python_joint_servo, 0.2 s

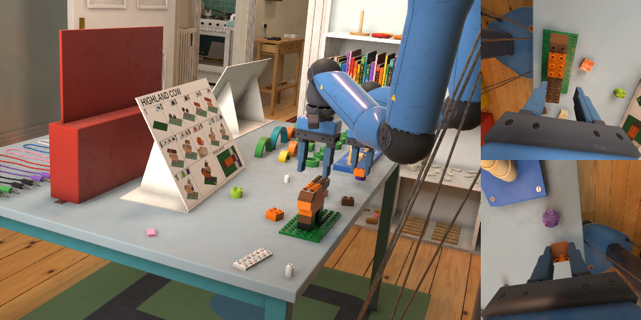R joints 34 -13 105 0 -92 -126, 309 -370 48, 0 -1 -100, -100 -4 0, 31. L joints -42 -1 109 0 -108 -49, 335 -14 133, 0 0 -100, 100 -1 0, 52. Torso joints 733. Base. Camera -66 1207 520, 42 -86 -29, -89 -46 7
right.servo_j([0.589, -0.222, 1.835, -0.004, -1.606, -2.204])
right.gripper.move(0.031)
left.servo_j([-0.733, -0.024, 1.910, -0.002, -1.882, -0.852])
left.gripper.move(0.052)
torso.move(0.733)
base.move(0.000, 0.000, 0.000)

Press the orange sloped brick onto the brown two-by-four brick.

right.servo_j([0.523, -0.255, 1.926, 0.003, -1.668, -1.886])
right.gripper.move(0.000)
left.servo_j([-0.570, -0.001, 1.914, 0.000, -1.913, -1.128])
